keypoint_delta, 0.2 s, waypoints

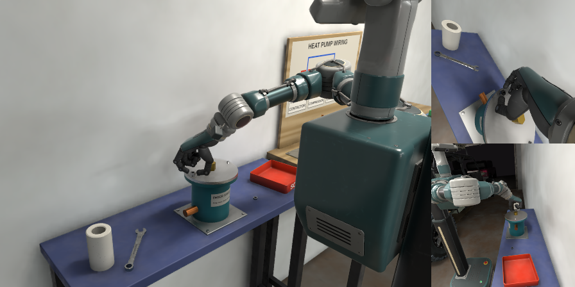R -51 475 935, -2 100 1, -96 -2 29, 10, tips 18 29 107, 17 65 108, 6 43 74, -10 41 65, -22 39 60. Camera 1407, 1 38 93, 100 -2 0

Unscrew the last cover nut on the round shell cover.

R499500499496501492509500515t500500500i500500500m500500500r500499501l501500500
